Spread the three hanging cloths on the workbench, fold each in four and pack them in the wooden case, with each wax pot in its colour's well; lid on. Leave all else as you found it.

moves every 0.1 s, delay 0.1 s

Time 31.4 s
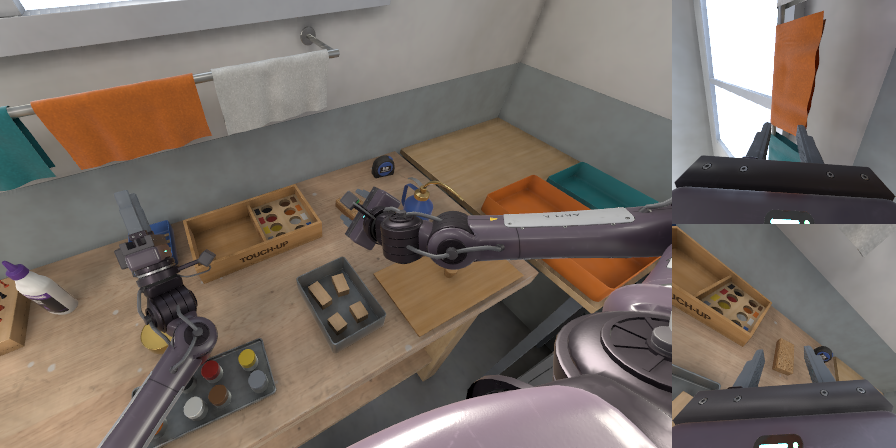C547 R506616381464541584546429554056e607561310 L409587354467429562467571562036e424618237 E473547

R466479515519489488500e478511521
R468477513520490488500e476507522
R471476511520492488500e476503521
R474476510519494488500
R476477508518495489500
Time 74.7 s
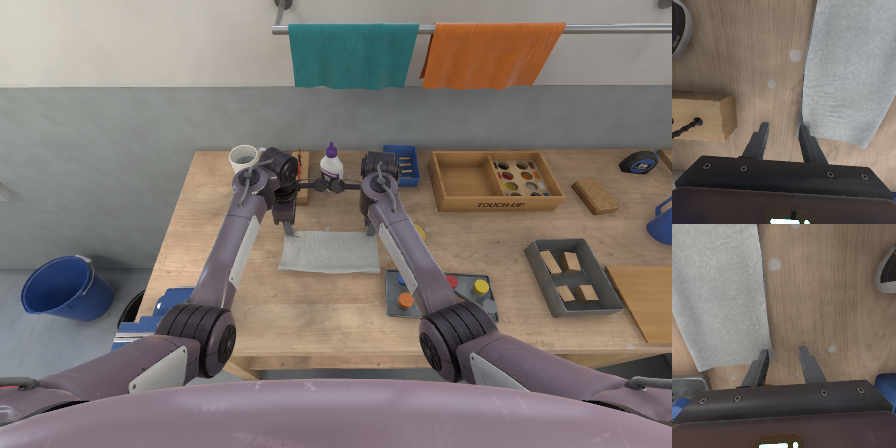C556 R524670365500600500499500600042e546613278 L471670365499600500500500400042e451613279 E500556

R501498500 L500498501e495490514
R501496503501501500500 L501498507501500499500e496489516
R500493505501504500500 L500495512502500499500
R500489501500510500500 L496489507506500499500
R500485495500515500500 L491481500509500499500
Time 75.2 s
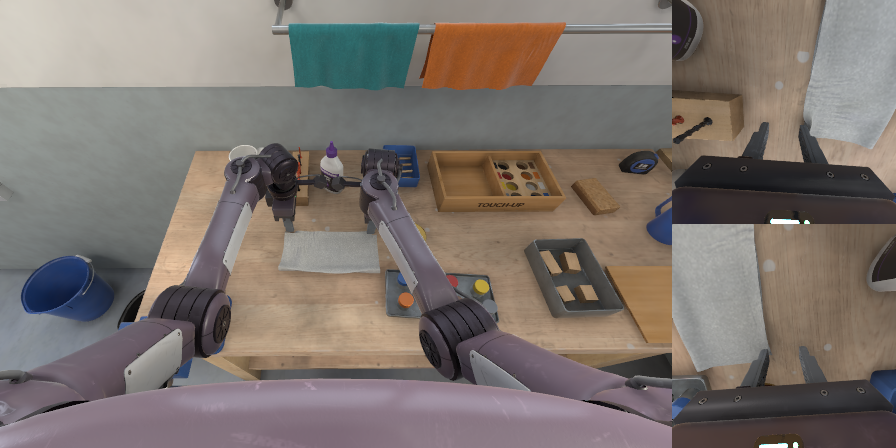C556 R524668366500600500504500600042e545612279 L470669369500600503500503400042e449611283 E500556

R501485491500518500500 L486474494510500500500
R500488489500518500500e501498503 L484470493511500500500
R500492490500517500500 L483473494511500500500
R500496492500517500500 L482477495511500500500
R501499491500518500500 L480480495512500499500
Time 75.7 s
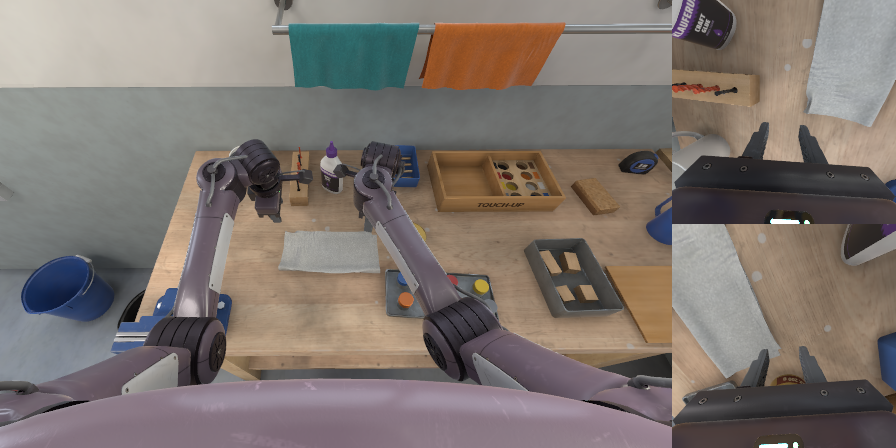C556 R524662363500600501537499593042e548613279 L462655368500597523501523403042e447618272 E500556

R501499489500518500500 L479480494512500498500
R501499488500517500500 L477480492512500499500
R500499488500517500500 L476481492512500499500
R500499488499518500500 L475482493512501499500
R501500489499517500500 L475482493512501498500
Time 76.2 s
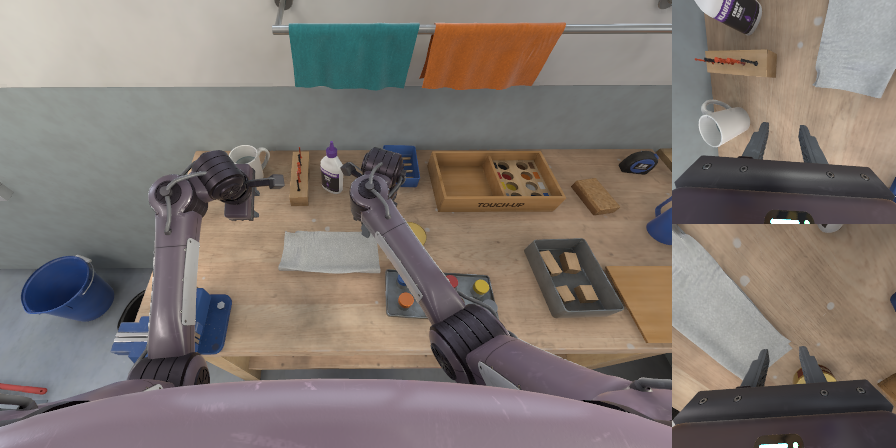C556 R524662357500600501566499575042e551615276 L450645364503589545501545411042e441622259 E500556

R501500490500517500500 L475483493512500498500
R501499489500518500500 L476483494512500498500
R501499489500517500500 L476483494512500498500e475500479
R500499490500516500500 L478484494511500498500e478499480
R501500493500512500500 L479484494510500498500
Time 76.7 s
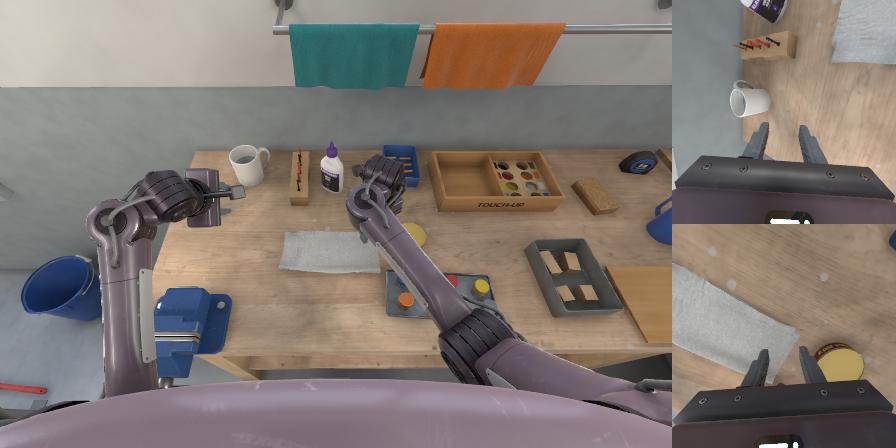C556 R524663352500600500587500550042e554616275 L436636361506577564503564423042e431623247 E500556

R501500496 L483486494508501498500
R501500498500501501500 L492492496
hold
L501499500
hold
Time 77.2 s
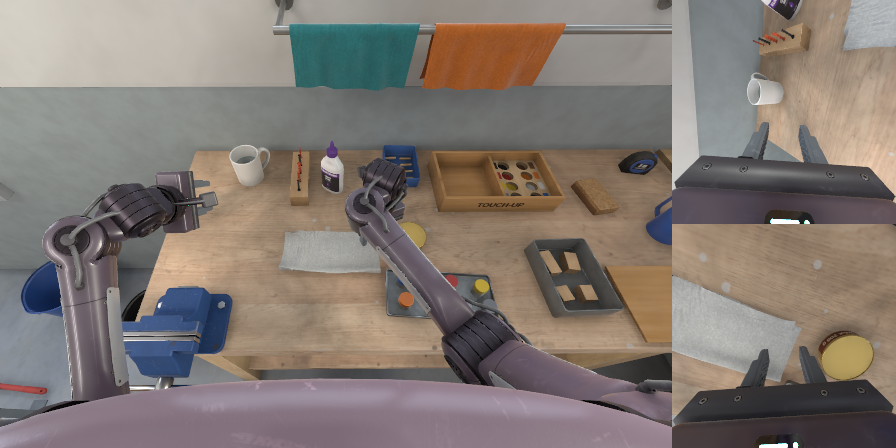C556 R524663351500600500590500543042e555616275 L430631360509570571504571429042e429623244 E500556

hold
hold
R501498499
R501498499 L502499499
hold
hold
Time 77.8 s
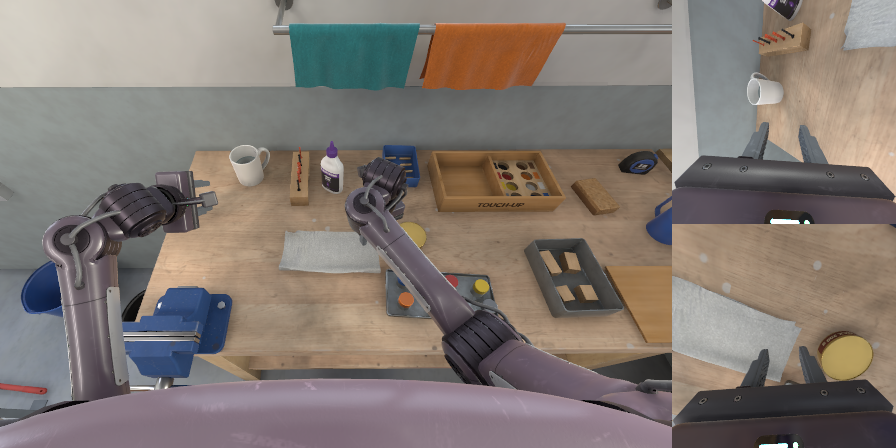C556 R524663351500600500590500543042e555616275 L430631360508570570504570429042e429623244 E500556

R501499498
R501496498e499495504 L501496499e500497501
R501489499e499488504 L501489499e500490501
R501480499e499482502 L501480499e500483503
R501475499e500478502 L501475498e501479505
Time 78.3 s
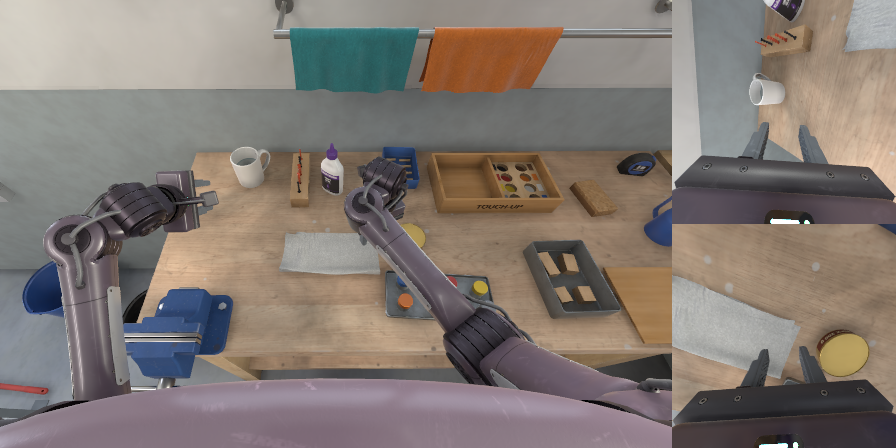C556 R524662351500600500590500543042e556616276 L430631360508570571504570429042e430623244 E500556

R501475499e500477503 L501474498e501479505
R502477499e499478502 L501476499e500479504
R501482499e496480500 L501482499e498479499
R501491499e493485498 L501490499e497484496
hold
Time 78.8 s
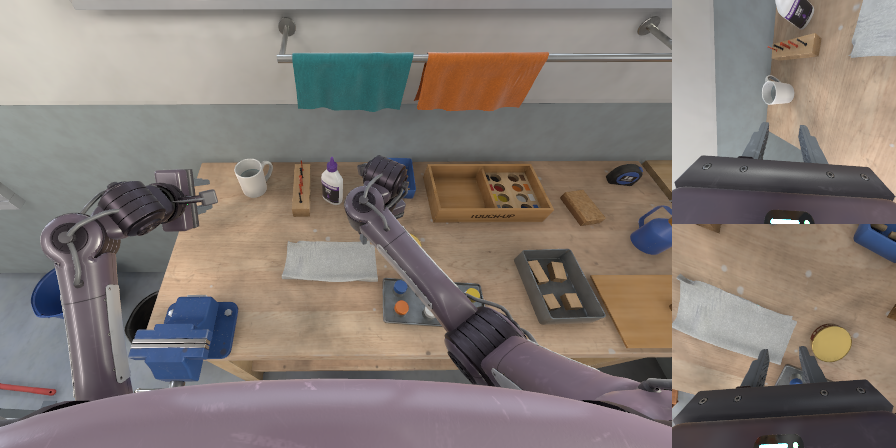C556 R524662351500600500590500543042e555616276 L430631360508570570504570429042e429623244 E500556

hold
hold
R501498499
hold
B500495500
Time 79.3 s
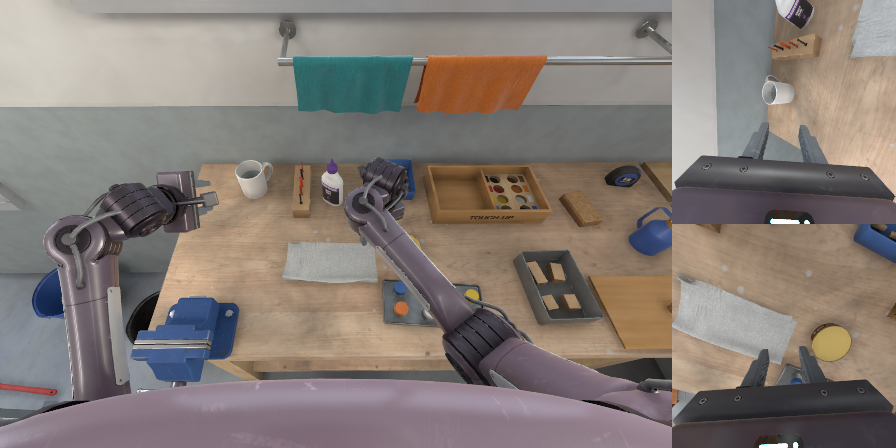C556 R524663351500600500590500543042e555616275 L430631360508570570504570429042e429623244 E500556

B500484500
B500470499
B500457499
B500448499
B500444498
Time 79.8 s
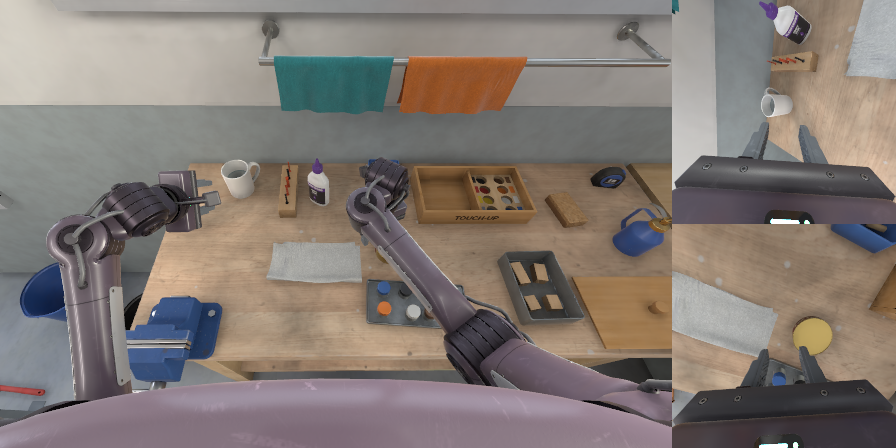C556 R525663351500600500590500543042e553616275 L431631360508570570504570429042e427623244 E500556

B501444498
B501448499
L495501499 B500456500
L496500499500500499500 B500467499
B500481499
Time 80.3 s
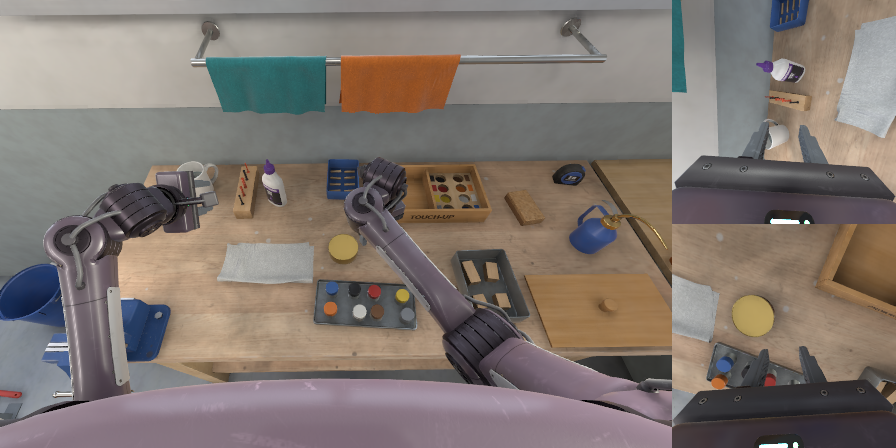C556 R523663351499600500590501543042e553616275 L429631360508571570504570429042e428623244 E500556

hold
hold
hold
hold
hold
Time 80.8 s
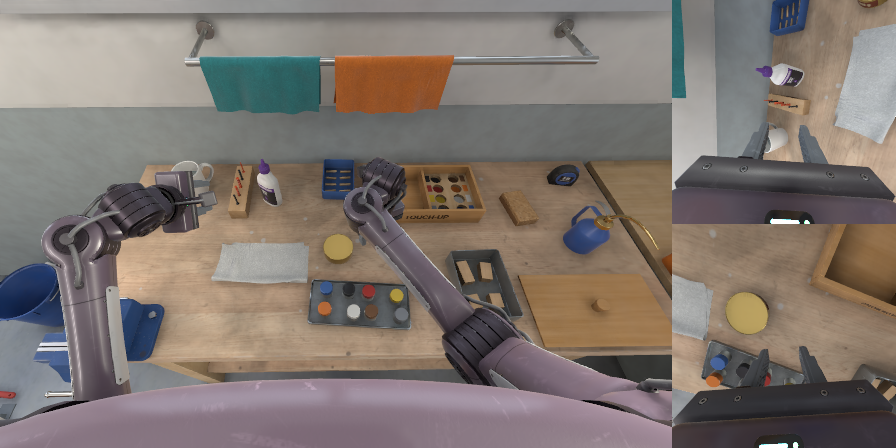C556 R525662351500600500590500543042e557616276 L430632360509570570504570429042e431623244 E500556

hold
hold
hold
hold
hold
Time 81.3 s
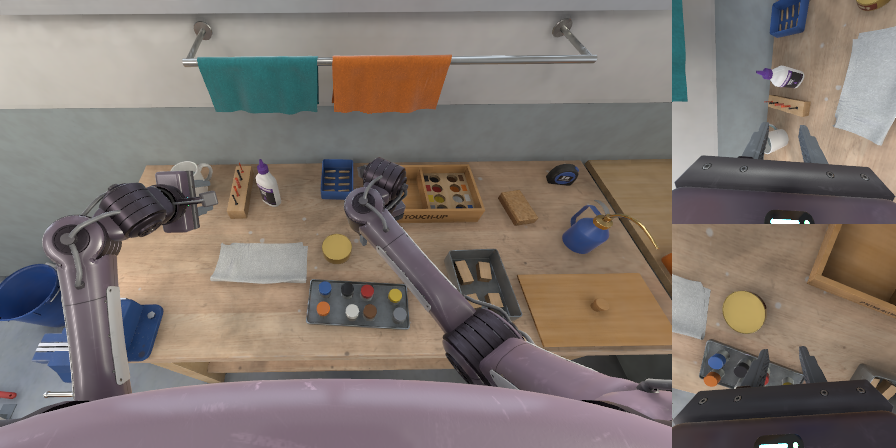C556 R524662351500600500590500543042e555616276 L430631360509570570504570429042e429623244 E500556

R502495500503498499493 L500504498499497498500
R505491501505495498500 L500509496497493497500
R508487502508492497500 L499514494495490495500
R508483504511489497500 L497517493494487493500
R508481505511488496500 L496519493493486493500
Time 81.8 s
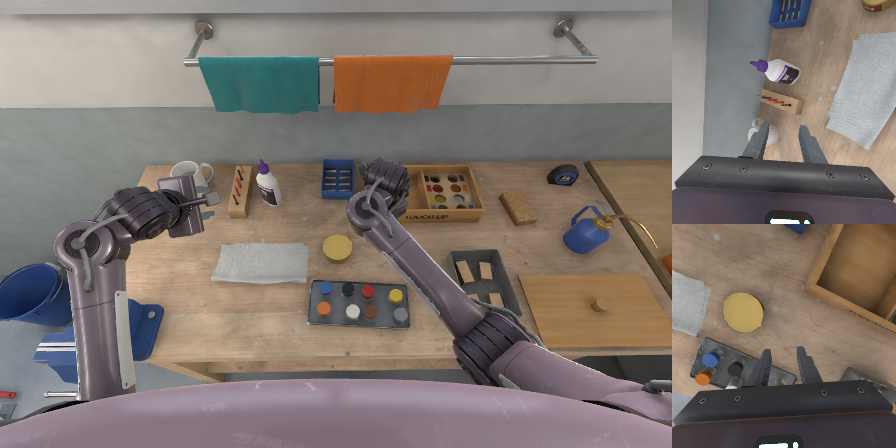C556 R526657352503599513585491553035e561617273 L429638358505575566520564426042e432624242 E500556

R507481505511488496500 L497519493493486493500
R507481506512489496500 L497519494493486492500
R508481506512489496500 L497518494493486492500
R509480506511489495500 L497517494493486493500
R508481505511489495500 L498517493493486493500
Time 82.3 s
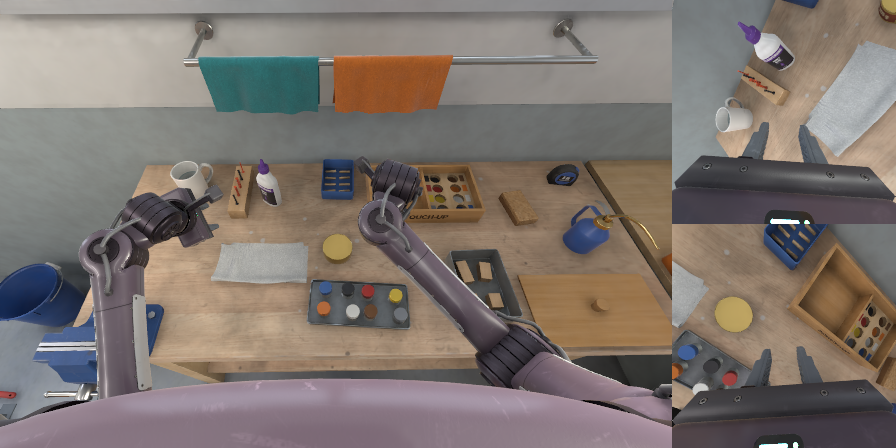C556 R530647356506594535570471566035e569618270 L427649355500583556549549428042e437625242 E500556

R508480506512488496500 L498517493493486493500
R508480506512488496500 L498516494493486493500
R507480506512489496500 L498515494493486492500
R507480506511489496500 L499515495493486492500
R508480506511488496500 L499514495493486493500
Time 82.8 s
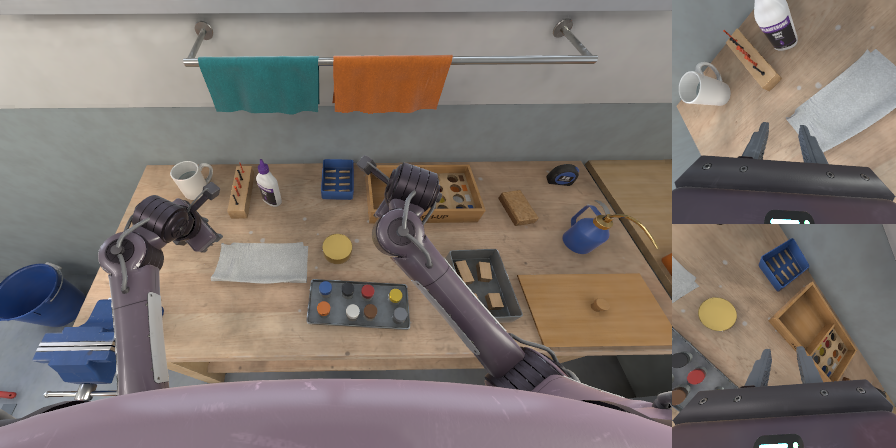C556 R534636360503583555551451571035e569621261 L425658353499590544573531439042e442625244 E500556

R508479506512489496500e475509475 L499513495493486493500
R509479506514492495500 L499512495493487494500
R510479507515495493500 L499511495494489496500
R511479507516497493500 L499510495494490498500
R511478507517498493500 L499508496494490498500
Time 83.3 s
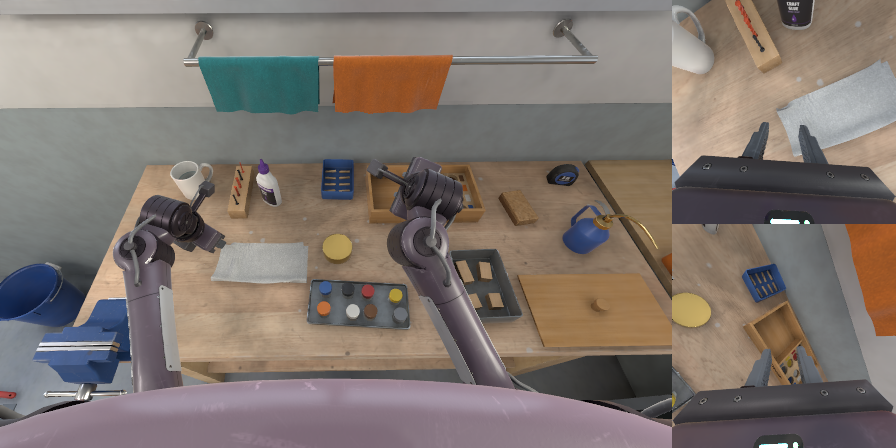C556 R539625365502566575535429561035e561625248 L425665350499595532588516455042e444625247 E500556

R512478507516498493500 L499507496494490497500
R512478508516497493500e500501483 L500507496494490497500
R512478508516497493500e501500484 L500507496494490497500
R511478507516497493500e507500487 L499506496494490497500
R511477507516497493500 L500506496494490497500
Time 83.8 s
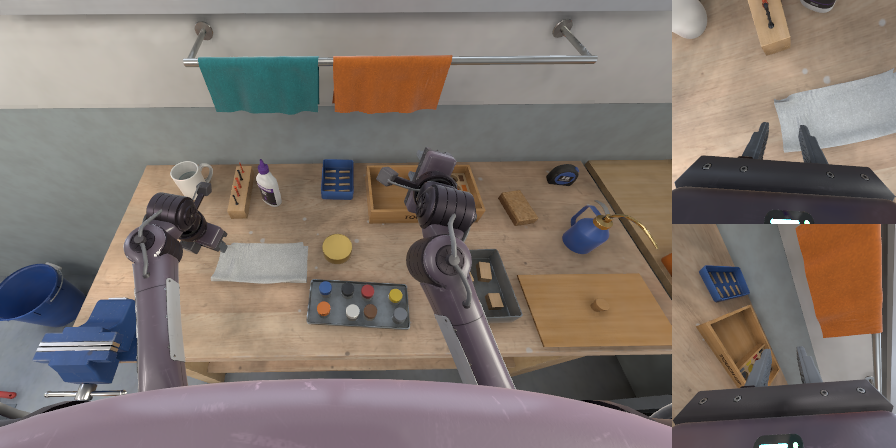C556 R545613370505540592521410538035e563625239 L424670349500598520596506472042e445624251 E500556

R512477507516497494500 L500507496495490498500
R512477508517497493500 L500509496495490498500
R511477507517497493500 L500509496494490497500
R510477506516497493500 L500511497494490497500
R509476506516497493500 L501514497494490497500
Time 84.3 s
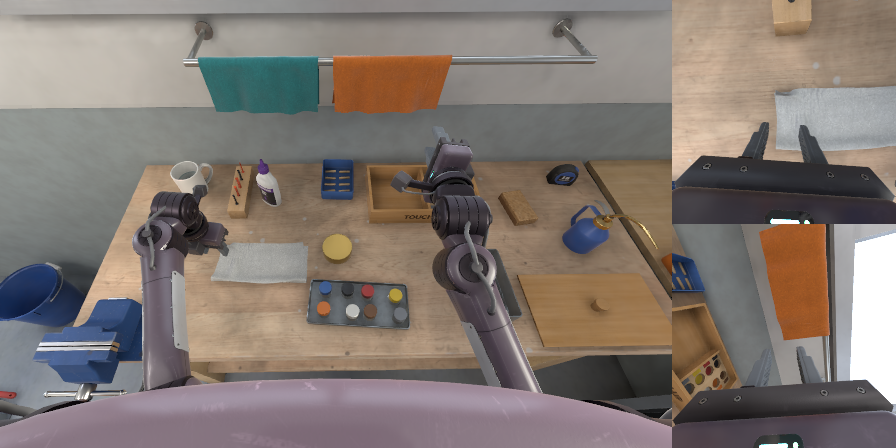C556 R551600374502509600507401509035e572624237 L424675347502600509600499490042e444623255 E500556

R508475506516497494500 L500518497495491498500
R508475505516498495500 L500521498496493498500
R506480504513499498500e503500506 L500523498
R504486502509499500500e499501505 L500521498
R502492500505500500500 L500513499
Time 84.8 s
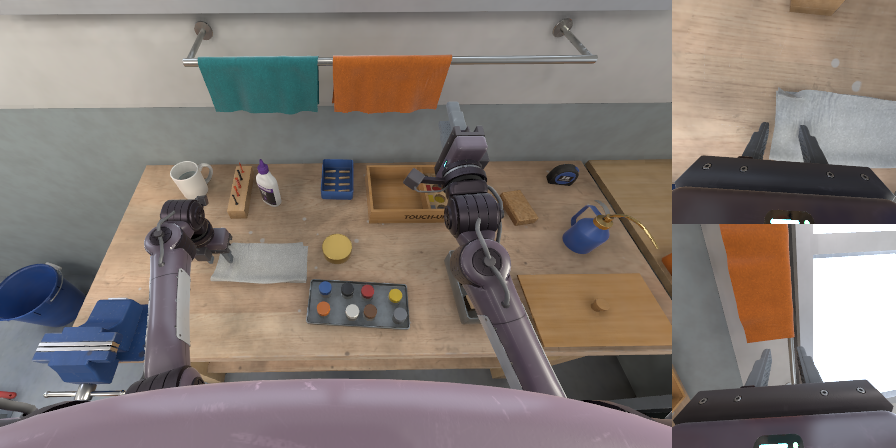C556 R555589377499484599501401484035e577623238 L424687346505600503600495501042e442623257 E500556

L500503499
hold
hold
hold
R499499499
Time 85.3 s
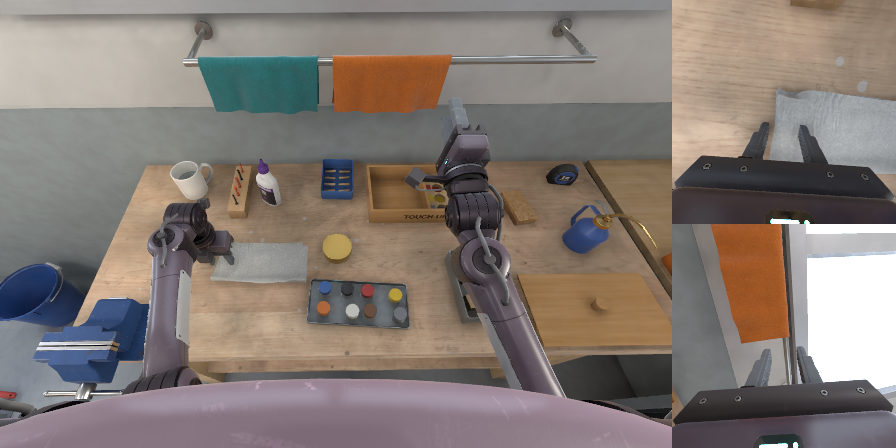C556 R555589378499483598500402483035e576623239 L424687347504600503600496501042e441623258 E500556

hold
R498499500
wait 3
L500502499500500499495
hold
hold
L501502499500500499495
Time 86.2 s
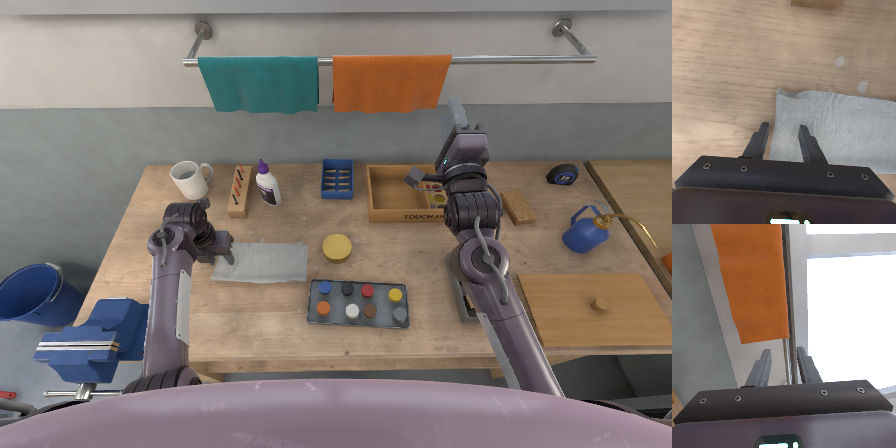C556 R554588378499483598500402483035e576623240 L423687347504600503600496501037e441623258 E500556

hold
L502502499500500499495
hold
L503502499501501499495
hold
